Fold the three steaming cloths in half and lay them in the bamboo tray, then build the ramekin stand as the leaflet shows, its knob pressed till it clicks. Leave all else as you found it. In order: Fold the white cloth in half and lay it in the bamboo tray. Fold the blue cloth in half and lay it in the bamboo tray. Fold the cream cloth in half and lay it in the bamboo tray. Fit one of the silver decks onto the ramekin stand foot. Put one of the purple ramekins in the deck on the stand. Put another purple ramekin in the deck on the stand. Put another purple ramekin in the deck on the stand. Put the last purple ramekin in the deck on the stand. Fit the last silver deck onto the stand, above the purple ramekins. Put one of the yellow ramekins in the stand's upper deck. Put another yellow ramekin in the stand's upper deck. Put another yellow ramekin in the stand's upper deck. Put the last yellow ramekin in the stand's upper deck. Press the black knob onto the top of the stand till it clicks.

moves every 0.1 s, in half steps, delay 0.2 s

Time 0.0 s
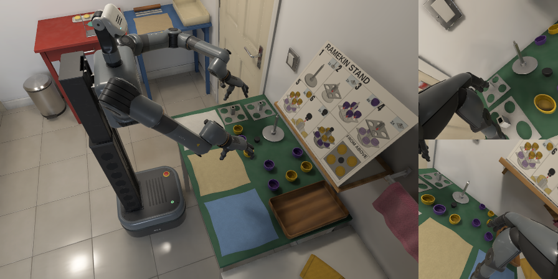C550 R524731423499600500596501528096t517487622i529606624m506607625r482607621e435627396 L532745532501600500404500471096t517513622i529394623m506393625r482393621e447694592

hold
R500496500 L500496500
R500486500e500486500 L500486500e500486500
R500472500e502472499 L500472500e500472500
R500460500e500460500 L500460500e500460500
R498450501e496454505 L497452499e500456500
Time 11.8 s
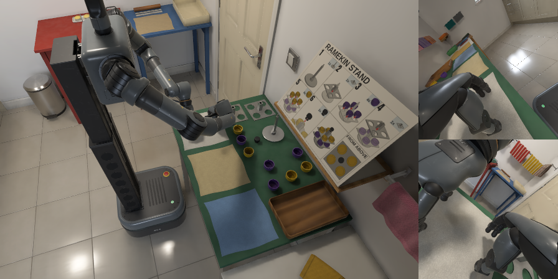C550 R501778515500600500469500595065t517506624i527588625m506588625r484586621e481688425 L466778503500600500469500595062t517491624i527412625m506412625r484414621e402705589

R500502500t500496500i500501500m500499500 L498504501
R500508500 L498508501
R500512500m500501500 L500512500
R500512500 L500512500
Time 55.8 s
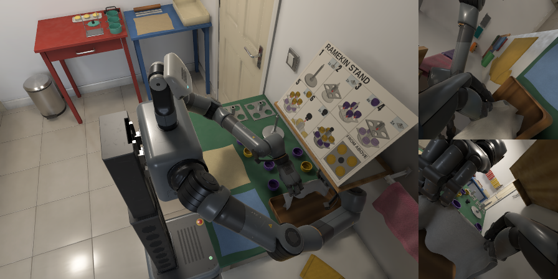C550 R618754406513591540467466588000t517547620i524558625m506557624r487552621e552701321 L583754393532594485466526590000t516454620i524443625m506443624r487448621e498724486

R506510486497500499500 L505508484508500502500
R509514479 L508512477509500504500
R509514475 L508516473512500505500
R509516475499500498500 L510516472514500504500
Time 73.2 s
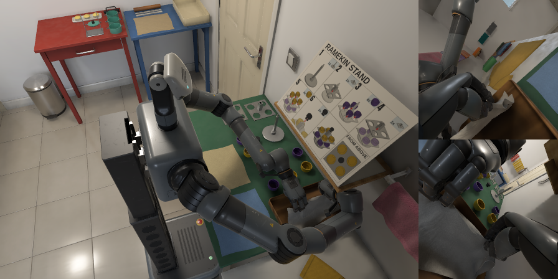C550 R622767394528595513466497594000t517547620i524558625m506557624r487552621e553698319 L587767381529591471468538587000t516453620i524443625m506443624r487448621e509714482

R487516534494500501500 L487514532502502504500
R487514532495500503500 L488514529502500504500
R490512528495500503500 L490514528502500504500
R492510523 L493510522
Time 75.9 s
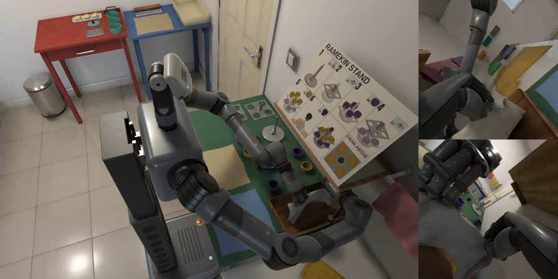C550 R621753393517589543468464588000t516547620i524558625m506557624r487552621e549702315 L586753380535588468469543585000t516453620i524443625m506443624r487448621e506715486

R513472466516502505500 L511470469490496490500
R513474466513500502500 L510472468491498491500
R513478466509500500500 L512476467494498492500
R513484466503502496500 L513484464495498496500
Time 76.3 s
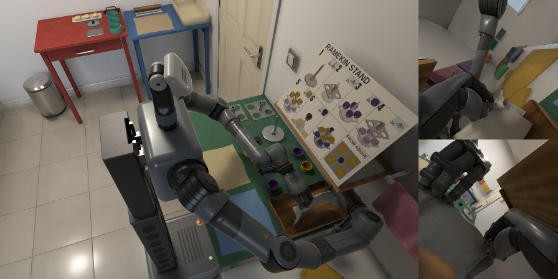C550 R623746386515583554470452582000t516547620i524558625m506557624r487552621e548702313 L588746374541584463470550581000t516454620i524443625m506443624r487448621e505720481

R513490464492502493500 L513492461
R513494461485502490500 L514494459499500498500
R515498460482502487500 L514500459
R514502463479502486500 L516502458502500499500
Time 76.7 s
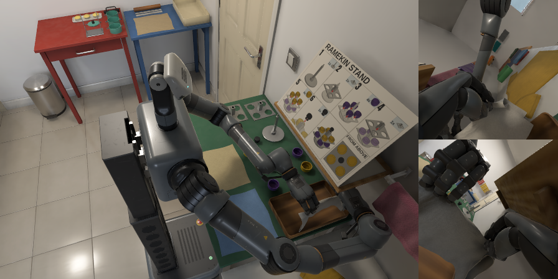C550 R626743378519583552469454583000t516547620i524558625m506557624r487552621e547701311 L591743366543582462470553579000t516454620i524443625m506443624r487448621e507721474

R513504464477502487500 L514504459504500500500
R512508467477502487500 L513508464505500502500
R507520483478502489500 L509520479507500505500
R502532499480502492500 L503532494512502510500
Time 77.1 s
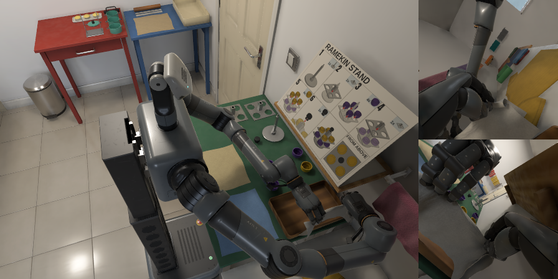C550 R630744369528588539466471590000t517547620i524558625m506557624r487552621e547696307 L594744357543582463470551581000t516454620i524443625m506443624r487448621e511720464

R495536512484502495500 L497536511512502510500
R492534523489502497500 L492532523508504507500
R490532528492502498500 L489530531503504505500
R487528532493502499500 L487526534499504503500
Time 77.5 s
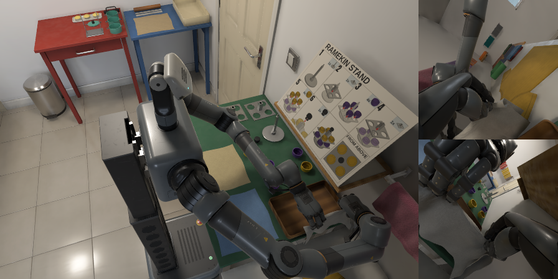C550 R630751369533591526466485593000t517547620i524558625m506557624r487552621e547694306 L595751356537587469469543585000t516453620i524443625m506443624r487448621e514717461

R487524532494502501500 L485528535499504503500
R487526534495502503500 L487526536499504503500
R488526533495502503500 L487526536500504504500
R488526533495502503500 L487526536503504505500
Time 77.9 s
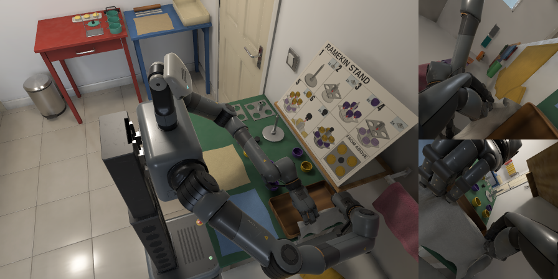C550 R627757375533592521468490594000t517547620i524558625m506557624r487552621e547695307 L592757363534588468470542586000t516453620i524443625m506443624r487448621e513717468

R487524534495502503500 L487524534505504504500
R487524534495502503500 L487524534505504504500
R488524533495504503500 L487524536506504506500
R488524533495504503500 L486524537507506505500
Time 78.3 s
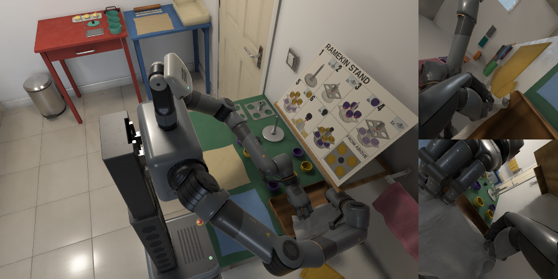C550 R625763382531593517469493595000t516547620i524558625m506557624r487552621e548697311 L589763371531590469472540587000t516453620i524443625m506443624r487448621e512715475

R488522533493502504500 L487524536507504505500e508474523
R487522534493502504500 L487524536508504507500
R487522536491502505500 L487522536511504508500
R486522537491502505500 L487522534513504507500
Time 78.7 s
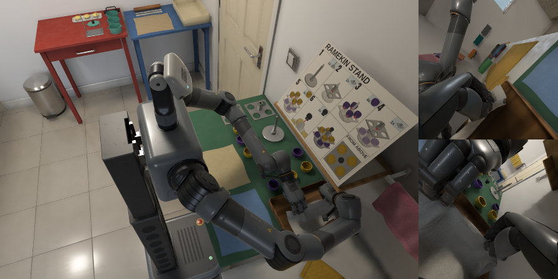C550 R622768389529595512472497596000t516547620i524558625m506557624r487552621e550698315 L586768379526593473473534590000t516453620i524443625m506443624r487448621e513710480

R487522534491502505500 L487522534513502507500
R489520531493502504500 L487518532511502508500
R492514523495500503500 L492514523508502507500
R494508514496500502500 L496508514506502503500
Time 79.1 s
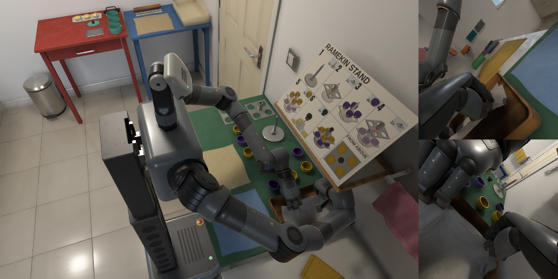C550 R620773397526596505473502596000t516547620i524558625m506557624r487552621e553699320 L583773387521596481474525593000t516453620i524443625m506443624r487448621e514706484

R498504505 L497504506
hold
hold
hold
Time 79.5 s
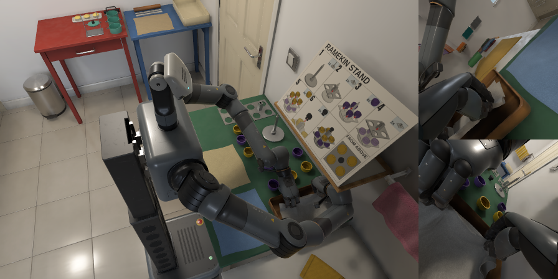C550 R619775399525597503474503596000t516547620i524558625m506557624r487552621e554699324 L582775390519597484474521594000t516453620i524443625m506443624r487448621e514704485

R499500503
R497500504t503512495i499486495m500495498r500501500 L499500503t504487494i499513495m500504498r500498500
R497500504t501496501i500498499m500501500r499507500 L497500504t502504501i500502499m500498500r499492500
R499498503t500488503i500501499m500502500 L497500504t501511503i500498500m500498501r499493500
R497498504t500481503i501508499m500508500r499507499 L498498505t501519503i501492500m500493500r499492500
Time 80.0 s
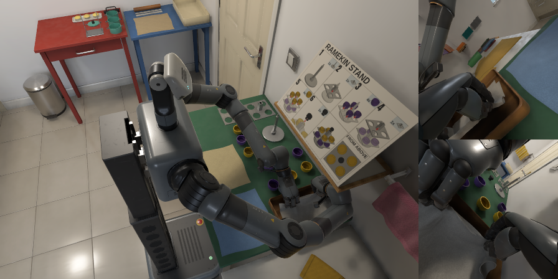C550 R618775400525597503474503596000t516546620i524558625m506557624r487553621e554699324 L582775390519597484474521594000t516454620i524443625m506443624r487447621e514704485

R497500504t500486503i500504500m500503501r500503500 Lt501514503i500495501m500497501r500497500
R497500504t500490501i501507501m500506501r499507500 L500500504t500510501i501493500m500494500r499493500
R500500504t500491500i501509500m500509500r499510500 L497500504t500509500i501491500m500491500r499490500
R499500503i501508500r499510500 Lr499490500
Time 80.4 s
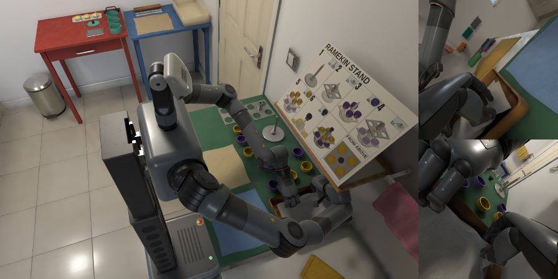C550 R618775401525597503474503596017t517530624i525563624m506563625r486561621e554699324 L582775391519597484474521594017t517470624i525437625m506437625r486439621e513704486

Rt501500500i500501500m500501500r500501500 Lt500499500i500499500m500499500r500499500
R499494498501500502500t500497500i500502500m500502500r500503500 L500494500499500498500t500502500i500498500m500498500r500498500
R499486498505500502500i500502500m500502500r500503500 L499488498
R497476499509500500500t500495500i500505500m500505500r499506500 L497478499499498498500t500506500i500495500m500495500r500495500
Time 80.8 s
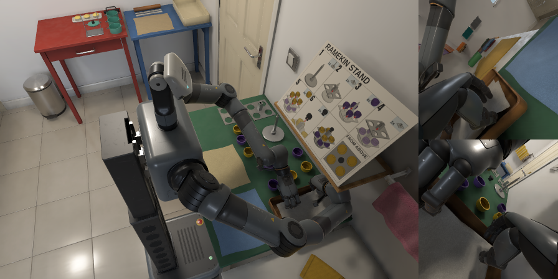C550 R618775401525597503473503596029t517524624i526569625m506570625r485569621e554699324 L582775391519597484474521594028t517475624i526431625m506431624r485430621e513704487

R495468498512498501500t500498500i500502500m500502500r500502500 L495468498498496496500t500502500i500499500m500498500r500499500
R495464498514498501500t500496500i500504500m500504500r500504500 L493464499497498495500t500505500i500496500m500495500r500496500
R496464500513498500500t500498500i500502500m500502500r500502500 L496464500497498495500t500502500i500498500m500498500r500498500
R496474500512498501500t500497500i500503500m500503500r500503500 L497472499t500504500i500496500m500497500r500496500
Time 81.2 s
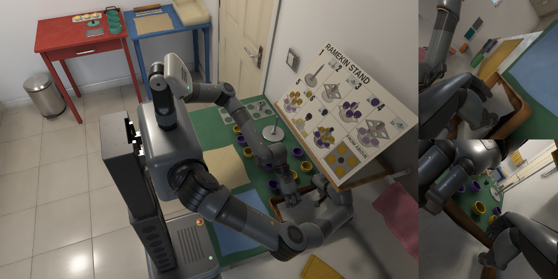C550 R617769401524597510473496596037t517520624i526573625m506573625r485574621e553699321 L581770391521596483473522594036t517479624i526427625m506427624r485427621e512704489

R497484499t500498500 L497484499
R498494501503500501500
L500498500m500499500
R500500500
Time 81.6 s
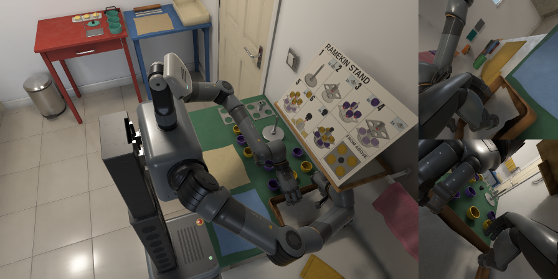C550 R616764401524596517472490595043t517517624i526576625m506577625r485577621e552699318 L580764391523596482473524593043t517483624i526423625m506424625r485423621e511704491

hold
Lt500499500r500501500
L501502493500498500500t500495500i500503500m500501500
L501504486502498504500t500497500m500502500r500502500
L504508473504498507500t500495500i500505500m500505500r500505500
